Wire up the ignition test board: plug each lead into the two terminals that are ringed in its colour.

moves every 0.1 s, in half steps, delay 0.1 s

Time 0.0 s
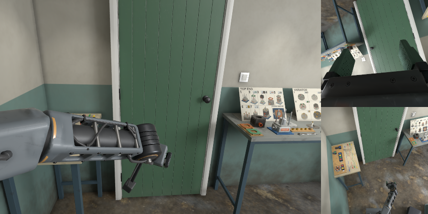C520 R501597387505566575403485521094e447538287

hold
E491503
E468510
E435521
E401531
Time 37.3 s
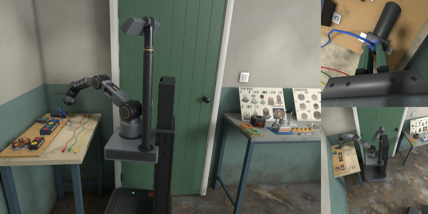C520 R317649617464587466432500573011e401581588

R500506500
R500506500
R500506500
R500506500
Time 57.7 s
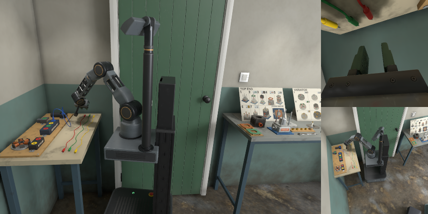C520 R352647633491561579400494493030e412557569

R503522501522488493500
R503522501514494496500
R503522501506498498500
hold
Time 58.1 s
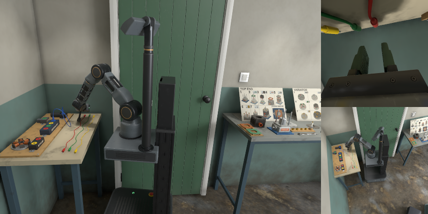C520 R352652633488550586401500486030e408560569

R500504500
hold
hold
R494506499500498500492
R489512498
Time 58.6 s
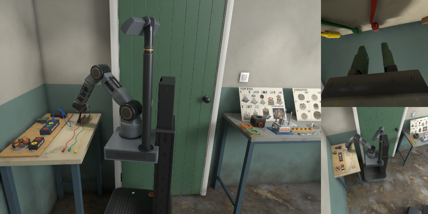C520 R352653633487550586401500486030e407561570

R486524497
R491530497
R496528498
R498522501
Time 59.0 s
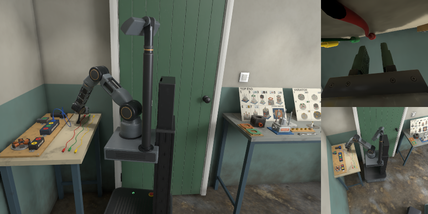C520 R350658632487550586401500485023e404565570

R498514501
R500510500
hold
hold
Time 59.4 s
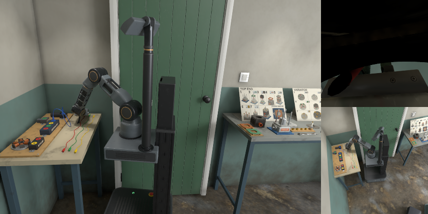C520 R350661632487550586401500485022e402567571

R500500500500498500478
hold
hold
hold
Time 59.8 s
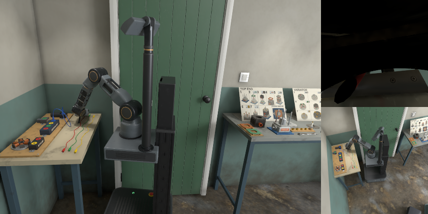C520 R350661632486550586401500484022e402567571

hold
hold
hold
hold
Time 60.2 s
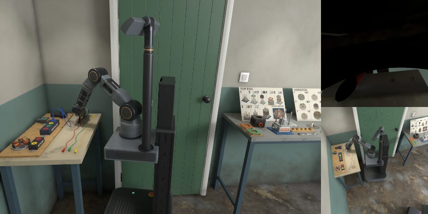C520 R350661632486550586401500484010e402567571

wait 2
R499478496497502499500
R496456491493502500500
R493444478481506501500
R489444466471510503500
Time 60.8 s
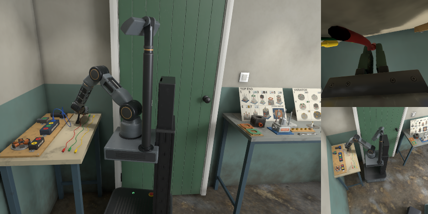C520 R350655631487553584401499485010e405564570

R484448455465510504500
R483456449462510504500
R480462441460510505500
R478466435462510504500
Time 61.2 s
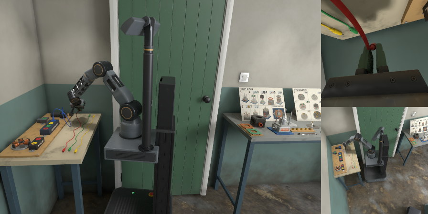C520 R346645621491573568400493494010e412556565

R476468432462512504500
R477472429462512504500
R476474427462510504500
R476476425460510505500
